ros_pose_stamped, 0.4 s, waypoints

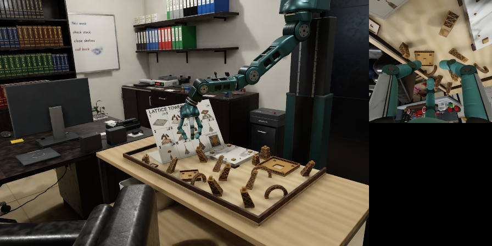R 650 -206 175, 17 25 -95, -42 89 16, 45, tips 0 -31 152, 26 15 152, -26 15 152. Base. Camera 1526 736 594, -64 -72 -26, -74 67 -4
pose: {position: {x: 0.6501, y: -0.2057, z: 0.1747}, orientation: {x: -0.205, y: 0.967, z: 0.105, w: 0.109}}
gripper: {position: 0.0446}
thumb: {thumb_x: 0.0000, thumb_y: -0.0308, thumb_z: 0.1524}
index: {index_x: 0.0264, index_y: 0.0153, index_z: 0.1523}
middle: {middle_x: -0.0264, middle_y: 0.0152, middle_z: 0.1524}
base: {forward: 0.0000, left: 0.0000, turn_left: 0.000}

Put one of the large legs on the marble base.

pose: {position: {x: 0.6140, y: -0.2320, z: 0.1517}, orientation: {x: -0.278, y: 0.958, z: 0.066, w: 0.009}}
gripper: {position: 0.0445}
thumb: {thumb_x: 0.0000, thumb_y: -0.0302, thumb_z: 0.1531}
index: {index_x: 0.0261, index_y: 0.0152, index_z: 0.1528}
middle: {middle_x: -0.0262, middle_y: 0.0152, middle_z: 0.1528}
base: {forward: -0.0003, left: 0.0000, turn_left: 0.000}
